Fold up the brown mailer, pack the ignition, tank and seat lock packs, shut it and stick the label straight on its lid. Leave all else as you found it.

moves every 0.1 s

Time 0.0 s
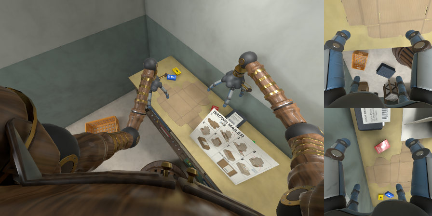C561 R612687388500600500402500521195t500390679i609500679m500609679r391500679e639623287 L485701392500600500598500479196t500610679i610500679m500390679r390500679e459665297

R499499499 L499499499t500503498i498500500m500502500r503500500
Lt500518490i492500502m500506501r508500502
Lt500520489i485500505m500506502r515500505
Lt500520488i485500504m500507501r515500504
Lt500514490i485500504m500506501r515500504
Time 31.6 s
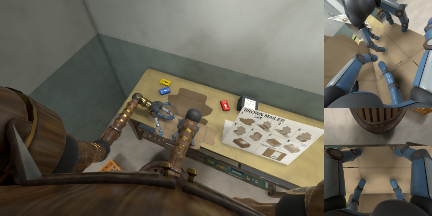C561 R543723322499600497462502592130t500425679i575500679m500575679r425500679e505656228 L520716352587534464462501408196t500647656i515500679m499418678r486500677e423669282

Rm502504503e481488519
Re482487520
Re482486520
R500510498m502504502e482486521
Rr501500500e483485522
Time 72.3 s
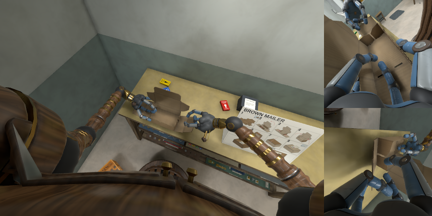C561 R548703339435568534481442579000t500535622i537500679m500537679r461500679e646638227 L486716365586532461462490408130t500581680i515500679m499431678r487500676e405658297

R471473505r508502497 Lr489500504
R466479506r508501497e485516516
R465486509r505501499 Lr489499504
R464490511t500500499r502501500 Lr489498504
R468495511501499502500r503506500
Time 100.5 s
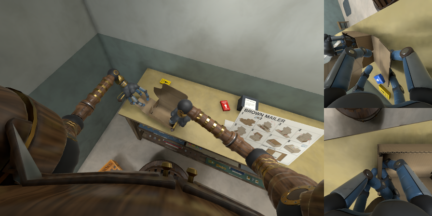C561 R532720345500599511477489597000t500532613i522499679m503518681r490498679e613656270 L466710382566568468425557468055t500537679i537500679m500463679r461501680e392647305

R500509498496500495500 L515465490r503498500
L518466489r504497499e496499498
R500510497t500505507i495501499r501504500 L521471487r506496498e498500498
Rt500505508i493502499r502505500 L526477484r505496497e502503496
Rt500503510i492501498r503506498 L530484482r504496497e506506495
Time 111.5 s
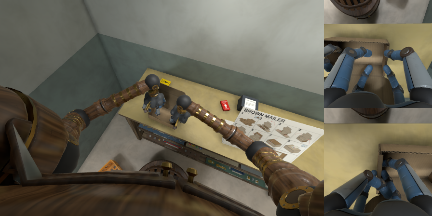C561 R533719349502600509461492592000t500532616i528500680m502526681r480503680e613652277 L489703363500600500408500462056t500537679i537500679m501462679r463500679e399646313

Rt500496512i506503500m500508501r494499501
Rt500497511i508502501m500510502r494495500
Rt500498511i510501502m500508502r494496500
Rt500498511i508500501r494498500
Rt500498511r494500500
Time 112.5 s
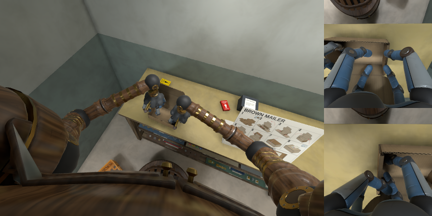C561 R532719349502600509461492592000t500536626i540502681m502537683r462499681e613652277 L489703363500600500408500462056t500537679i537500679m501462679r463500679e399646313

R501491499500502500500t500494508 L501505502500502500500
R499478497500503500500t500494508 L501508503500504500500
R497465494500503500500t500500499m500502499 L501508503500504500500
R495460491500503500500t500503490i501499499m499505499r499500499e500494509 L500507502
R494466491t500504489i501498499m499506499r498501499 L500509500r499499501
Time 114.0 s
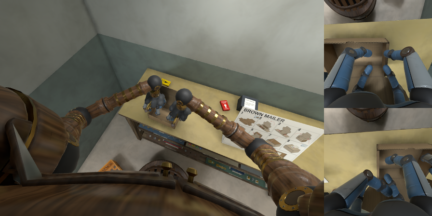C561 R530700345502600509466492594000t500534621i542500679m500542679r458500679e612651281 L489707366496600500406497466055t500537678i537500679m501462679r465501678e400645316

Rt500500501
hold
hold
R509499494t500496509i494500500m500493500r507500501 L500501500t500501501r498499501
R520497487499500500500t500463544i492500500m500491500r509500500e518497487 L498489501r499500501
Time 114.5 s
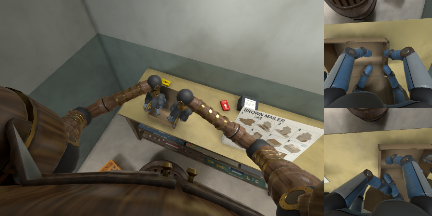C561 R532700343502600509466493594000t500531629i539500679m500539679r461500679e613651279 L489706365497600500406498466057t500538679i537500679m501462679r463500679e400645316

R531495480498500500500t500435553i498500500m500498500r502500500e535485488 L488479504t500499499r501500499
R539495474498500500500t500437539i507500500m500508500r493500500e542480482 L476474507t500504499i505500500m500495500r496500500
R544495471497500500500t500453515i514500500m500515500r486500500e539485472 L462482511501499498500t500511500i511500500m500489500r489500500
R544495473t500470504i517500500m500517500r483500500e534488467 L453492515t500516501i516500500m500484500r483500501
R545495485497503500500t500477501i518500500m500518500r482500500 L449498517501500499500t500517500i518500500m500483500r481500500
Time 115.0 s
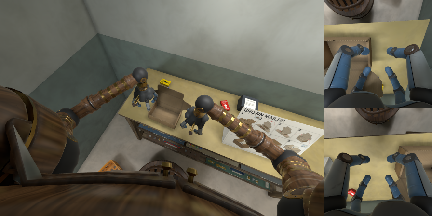C561 R554697331502600506466495594081t500450679i551500679m500551679r449500679e633644266 L471697372501600501406501466082t500551679i550500679m501450679r451500679e388641311

R546496500497507500500t500485500r487500500 L449499519t500514500i515500500m499485500r484500500
R540498519497510500500t500491500 L454499526501500500500
R533499535498513500500i503500499 L464499534
R528500542499514500500 L481499543
R526499543500514499500e496496521 L498500550e513484535
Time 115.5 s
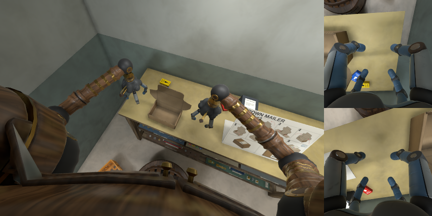C561 R573696346501600502488499599103t500438679i561500679m500561679r439500679e637641263 L452697390502600502406502466104t500562679i562500679m500438679r438500679e380634310

R526499543501514499500e496493523 L509499552e520483541
R526499543502514499500e495493524 L515498551e526485541
R525498543502515499500e495493525 L521499548e531486540
R525498543502515500500e495491526 L527499546502500500500e535485540
R529498540501515500500 L532499543e539484538
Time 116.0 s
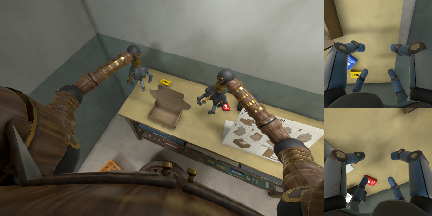C561 R586696370502600501515499599103t500438679i561500679m500561679r439500679e635637276 L462697417501600501406502466104t500562679i562500679m500438679r438500679e394625332

R533499536501516499500 L535499541e543484536
R540499529502517499500 L538499539502497500500e547485534
R545500520502517499500 L540499536502493500500e551485531
R549500511502518499500 L544498528502486500500e554487527
R550501504502518499500 L547498520502479501500
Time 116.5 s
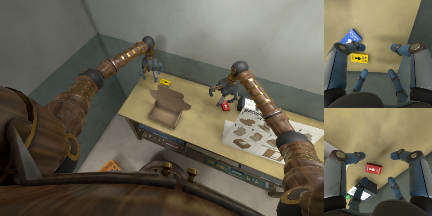C561 R610696382503600500547498588104t500438679i561500679m500561679r439500679e635632281 L483697437501600501413501451104t500562679i562500679m500438679r438500679e418616349

R550503501501517500500 L546499510502473501500
R547509500501516500500 L543500504502471500500
R532524500501511499500e499501500 L541501502502470500500
R515537500501505499500e494505502 L538505501501472500500
R504535500 L529521501501479500500
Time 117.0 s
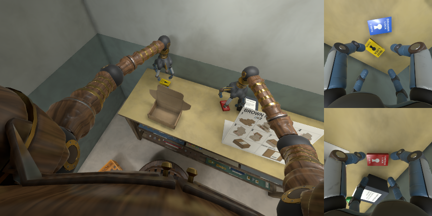C561 R627709383502600500564498577104t500438679i561500679m500561679r439500679e636634278 L505699441499600502449501414105t500562679i562500679m500438679r438500679e441614355

R500526499 L517537500501487500500
R498513499500500499500 L506538498501494500500
R497503499 L500528498
L498514498
hold
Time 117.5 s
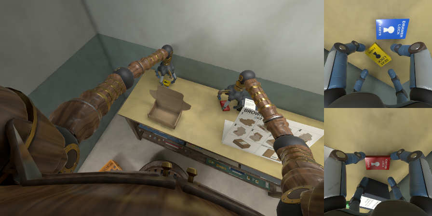C561 R627714383503600500564498577104t500438679i561500679m500561679r439500679e633636278 L508714441498600502457501410105t500562679i562500679m500438679r438500679e454617353

L498499498
hold
hold
hold
hold
L497498497
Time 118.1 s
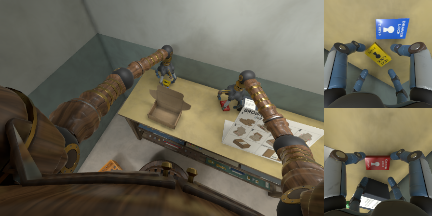C561 R627714383503600500564498577104t500438679i561500679m500561679r439500679e633636278 L508714441498600503456502410105t500562679i562500679m500438679r438500679e454617353

hold
hold
hold
R499509498t500505500i495500500m500494500r506500500 L499509500500503500500
R499519498501501499500t500511500i490500500m500489500r511500500 L499519501500506500500
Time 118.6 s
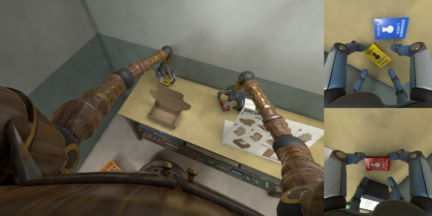C561 R627717383503600500564498577098t500441679i559500679m500559679r441500679e633636278 L507717441498600503454502411105t500562679i562500679m500438679r438500679e455617353

R498523499t500512500i488500500m500487500r513500500 L500523500
R498520499t500512500i488500500m500487500r513500500 L499520499
R499511499500500500500t500512500i489500500m500488500r512500500 L499511498
R499503499t500501500i499500500m500498499r502500499
Rt500505497i493500497m501491496r509499496 L497502497
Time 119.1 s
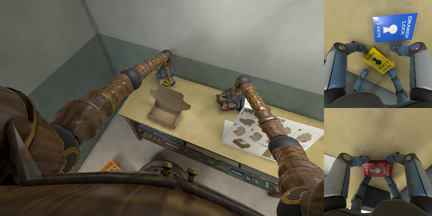C561 R627724383503600500565498576075t500453679i548500679m499547680r453502680e630639279 L508724442499600502452502412104t500561679i561500678m500438679r438500679e464616353

Rt500511495i484500494m501483493r518498493
Rt500515494i478501492m501477491r523498491 Lt500497500i498500501m500503500r503500500
Rt500515495m502480493r522497492 Lt500492500i492500501m500509500r508500500
Ri482505494m505483494r519494493 Lt500488500i489500501m500512500r512500500
Ri483507495m508486496r515490495 Lt500488500i488500500m500513500r512500500
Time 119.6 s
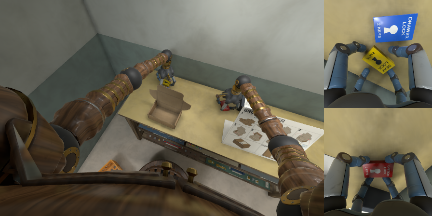C561 R627724383503600500565498576066t500454678i544496677m495540677r459506677e630639279 L508724442500600502452502412085t500552679i558500679m500447679r447500679e464616353

Rm509487496r515488495 Lt500488500i487500500m500513500r512500500
Lt500488500i487500500m500513500r512500500
Ri483508494m510486495r515487494 Lt500488500i499500500m500513500r499499500
Rm511486495r516485494 L496503498t500488500m500513499
Lt500494500i496500499m500506500r504500499
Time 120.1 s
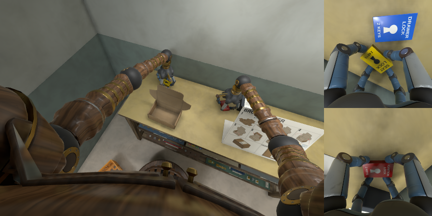C561 R627724383503600500564498576067t500454678i544497677m495541677r459505677e630639279 L508724442500600502452502412050t500534679i557500679m500466679r450500679e464616353

Ri483509494m512486495r515484494 Lt500498497i486500497m500506496r515501496
Lt500493495i476500494m501514492r522500493
Ri482510493m514486494r515483493 Lt500488493i470500491m500519489r526500491
R499498499 Li473499493m500517492r524499492
R499489499i482511493m515487495r515483494e505495502 Lt500489495
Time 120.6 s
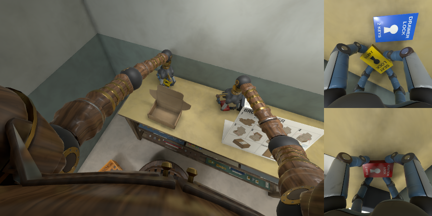C561 R627723383503600500564498576067t500454678i544496677m495540677r459505677e630639279 L508724442500600502452502412047t500534677i555501678m500468677r454500679e464616352

R499477499e508492502
R499465499e509490502 Lr524499491
R498458499i482513493m516487495e509489503
R494454499500498500500e510487505
R488453499499496500500e509486507
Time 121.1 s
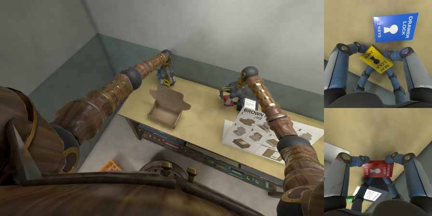C561 R625703383504600502563496578067t500454678i544497677m495541677r459505677e636634278 L508724442500600502452502412047t500534677i556501678m501468677r454500679e463616352

R471466499499491500500e502492510
R454483498499485500500e495498511
R446494497499482500500i482514492m516486494e491501512 L496502497501500501500m501516493
R445497495499481500500e491501511
R447498487500481500500e492504506
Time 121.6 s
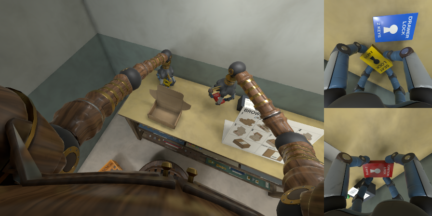C561 R603696381504600502540497591067t500454678i544497677m495541677r459505677e634633281 L508724442500600502452502412047t500534677i556501678m501467677r454500679e463617352

R452498478500481500500e494506498
R459499468499482501500e498509490
R465500460499483501500e501510483
R469501455499484501500e503510478
R473500453499485500500e503509477
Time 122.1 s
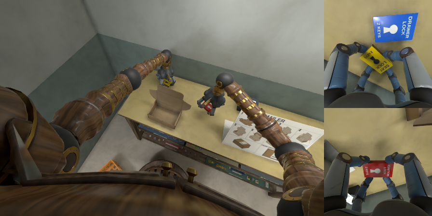C561 R581696361503600504505496600067t500454678i544497677m495541677r459505677e634638273 L508724442500600502452502412047t500534677i556500678m501467677r454500679e463617352

R474501453499485500500e504508477
R473501453499485500500e504505479 L497500498
R474501452499486500500e505503481 L497491498
R473501453498486501500 L497479498e484498504
R467500459498486500500e507493500 L498466498e477495506
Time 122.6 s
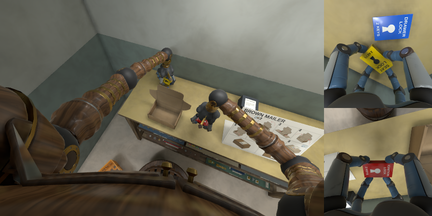C561 R568697337502600504480496598067t500454678i544497677m495541677r459505677e637641259 L507720441499600503452502412047t500534677i555501679m501467677r454500679e458617353

R461499468499487500500e505488518 L498457498e478491507
R455500488499491500500e489497532 L495452498500503500500t501490496i473498493r524498491e478490507
R452500508499495500500e472508540 L489453498499507500500e477489507
R450499521e463511543 L476468498499516500500e472493503
R452498525e461509542 L464485496499525500500e466499499
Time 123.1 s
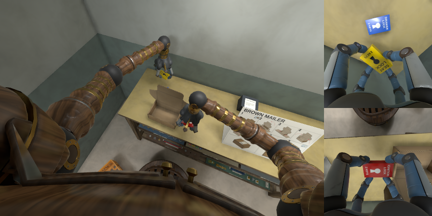C561 R545697334502600504466497594067t500454678i544497677m495541677r459505677e629642276 L503698441499600504441502419047t500533677i555500679m501467678r454499679e441614355

R452498525e461505540 L458494495499528500500t501491495r524499491e464501496
R452498525e461502538 L457497493499528500500t501491496
R453498525e461499537 L456498486499527500500t501491496
R454499525501500501500e462496535 L455499479499523500500t501491496
R456501526e463493533 L457499471499516500500t501491496i473498492
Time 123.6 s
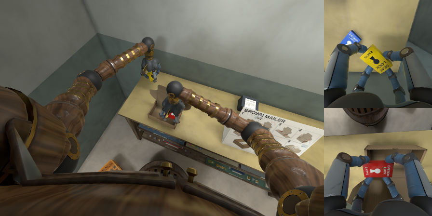C561 R516696349503600502466499594067t500454678i544497677m495541677r459505677e607642296 L477697433501600503408502461047t500533677i555500679m501467678r454499679e417617348

R460505526t499515495i482514493e465492528 L461499464499509500500t501491496
R476518521e477497515 L464499459t501491496
R492532514e490504501 L467499457t501491496
R502538509e496508493 L471498455499500500500t502491496r523499491
R505538505e498508492 L475499453t502491496
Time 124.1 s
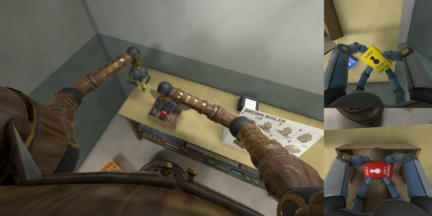C561 R508711358502600502466499594067t500454678i544497677m495541677r459505677e596642303 L459697411502600504406503467047t500533677i555500679m501467678r454499678e393626330

R505533503 L479499451t502491496
R503527502 L484500448t502491496
R502519501 L488499447t502491496e480512465
R502513500 L492499449t502491496e483510468
R502507499 L495499458t502491496e488508475
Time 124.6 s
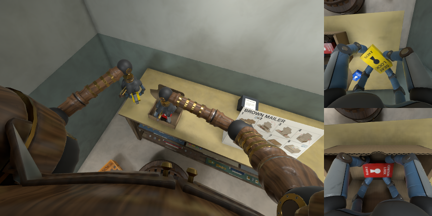C561 R508722360502600503466498594067t500454678i544497677m495541677r459505677e594645300 L452697386502600504406503467047t500533677i555500679m501467678r454499678e379635308

L497500469t502491496
R501501499 L499500484t502491496
Lt502491496
L501499499t502491496
Rt499515494i482514493r516483494 Lt502491496
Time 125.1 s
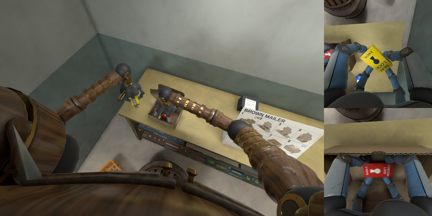C561 R508723360502600503466498594067t500454678i544497677m495541677r459505677e594645300 L451697378502600503406502466047t500533677i555500679m501467678r454499678e377636303

Lt502491496m501516492
Lt502491496
Lt501491496
L502499499t501492496i473497492
Lt501492496
Lt501492496
Lt501492497m502516493
Lt501492497
Rt500508497i491504497m504492497r508495497 Lt501492497
R501499499t500499500i499500500m500499500r501500500 Lt501491496
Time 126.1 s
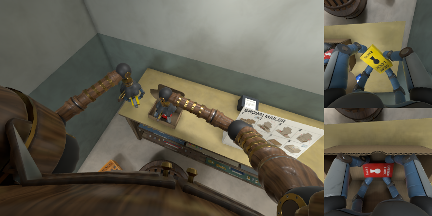C561 R508723359502600503466498594067t500454678i544497677m495541677r458506678e594645300 L452697378502600503406502466047t500533677i555500679m501467678r454499678e377636303

Ri501500500m500501500r499500500 Lt501491496
Rt500498500i502501500m501502500r499499500 Lt501492496r523498491
Rt500498500i502502500m501502500r498499500 Lt501492496
Rt500497500i503502500m501503500r497499500 Lt501492497
Rt500494500i506503500m503510500r491496500 Lt501492497
Rt500492500i508503501m505511501r489495500 Lt501492497
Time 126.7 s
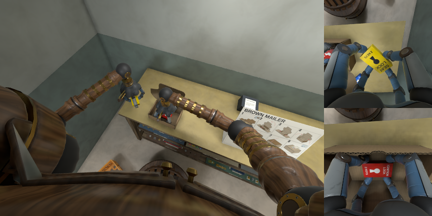C561 R509723359502600503466497594075t500451678i548498678m495545678r455504678e594645300 L452697378502600503406502466047t500533677i555500679m501467678r454499678e377636303

Rt500492501i508503501m506511501r488495500 Lt501492496
Rt500494501i507502501m505508501r490497500 Lt501492496
Rt500499501i504501501m502503501r494499501 Lt501492496
R501498499t500502500i497499500m499496500r503502500 Lt501492497
R500493498t500508498i489499498m498487497r512502498 Lt501492497
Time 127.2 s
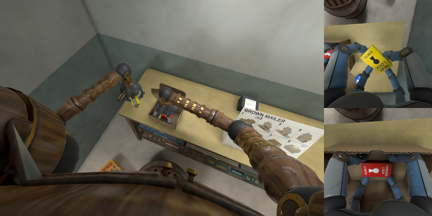C561 R509723360502600503466497594092t500445679i554501678m502556679r446498678e595645300 L452697378502600503406502466047t500533677i555500679m501467678r454499678e377636303

R498483496t500513497i480499495m499479495r520502495 Lt501492497
R496472494t500511497r515501495 Lt501492496
R495464492t500503500i496500500m501496500r504500500e502491509 Lt501492496
R495464491t500491503i513503503m503512503r484500504e502490510 Lt501492496
R496471491t500490503i515503503m503514503e500493508 Lt501492496
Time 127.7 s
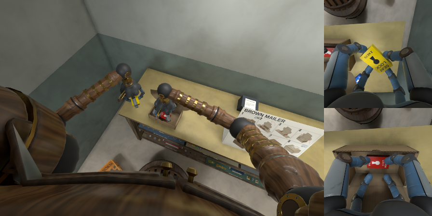C561 R506708357502600504466497594069t500454677i543499677m500543677r459500676e596643302 L452697378502600503406502466047t500533677i555500679m501467678r454499678e377636303

R498482493i511501502m500510502 Lt501492497
R500492497i503500500 Lt501492497
Lt501492497
Lt501492496
Lt501492496
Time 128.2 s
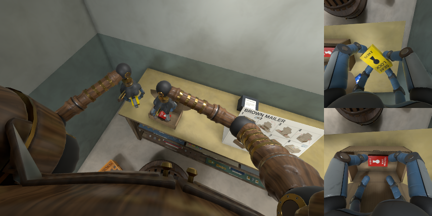C561 R506703355502600503466497594086t500448679i553500678m500553679r447500678e596642303 L452697378502600503406502466047t500533677i555500679m501467678r454499678e377636303

R501499498 Lt501492496
R501497497t500497500i503500501m500503500r497500501 Lt501492496i472496491
R502489494t500491500i508500501m500508500r492500501 Lt501492497
R506482489500501500500i508500500m500508500r492500500 L502498498t501492497
R522484482 L511498494t501492497
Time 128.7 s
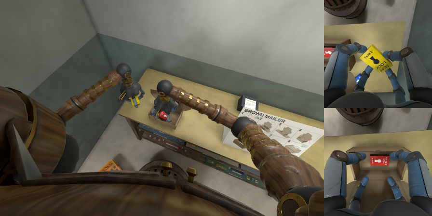C561 R508698352502600504467497594101t500439679i560500679m500560679r440500679e598642302 L453697378502600503406502466047t500533677i555500679m501467678r454499678e378636303

R538491476t500498500e534502478 L524498489t501492496
R546496474e546491481 L537498483t501492496
R548499473i501500500r499500500e547488480 L546498480t501492496
R548501474e543494473 L549498478t501492496
R547500474e539496468 L549498477t501492497m503516493e527509517
